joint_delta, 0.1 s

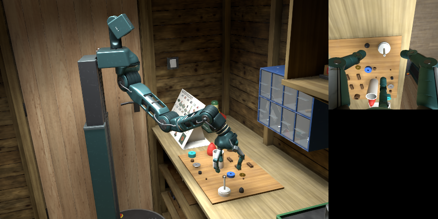R joints 52 55 63 18 -82 155, 484 -458 956, 0 0 -100, -92 39 0, 91, tips 0 -54 153, 47 27 152, -47 27 152. Torso joints 625. Base. Camera 140 -1608 1627, 7 94 -32, 99 -9 -5

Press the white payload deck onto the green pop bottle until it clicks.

R500499502500499500501t500499500i500500500m500500500
